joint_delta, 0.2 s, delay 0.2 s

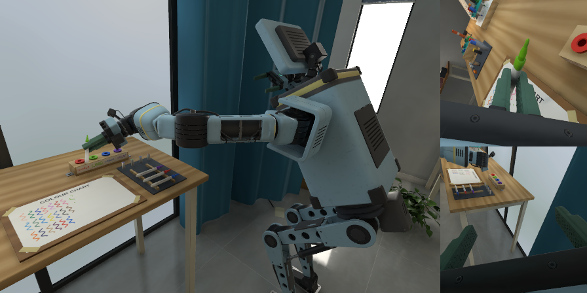R joints 87 34 -14 139 -102 75 -5, 435 -93 300, 46 86 -24, 86 -36 36, 110. L joints 130 66 -105 76 -153 84 29, 589 714 122, 19 90 -38, 29 -42 -86, 9. Torso joints 288. Base. Camera -231 972 472, 60 -70 -40, -74 -67 6

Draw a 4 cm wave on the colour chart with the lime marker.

L521544457471530456124491 B500500500
